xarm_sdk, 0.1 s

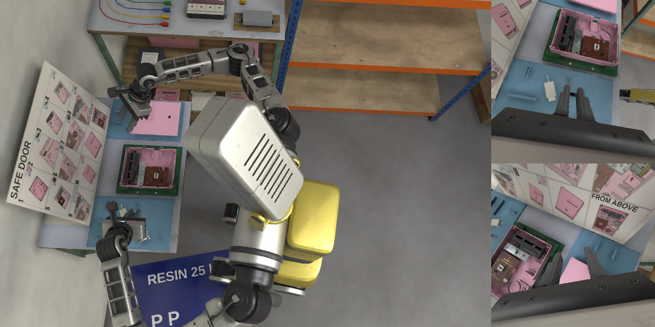R 547 -247 75, 40 43 -81, 74 -67 0, 41. L 434 38 56, 10 -61 -79, -99 -16 0, 13. Base. Camera 79 231 1204, 4 -35 -94, -98 -20 3
right.set_servo_cartesian([547.0, -247.3, 74.5, 179.7, -36.1, 48.0])
right.set_gripper_position(315)
left.set_servo_cartesian([433.6, 38.3, 56.1, 179.9, -38.0, -81.0])
left.set_gripper_position(99)
base.move(0.0, 0.0, 0.0)

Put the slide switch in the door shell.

right.set_servo_cartesian([547.0, -247.5, 73.8, 179.8, -36.1, 48.0])
left.set_servo_cartesian([427.2, -7.1, 66.1, 179.9, -38.0, -80.9])
left.set_gripper_position(0)
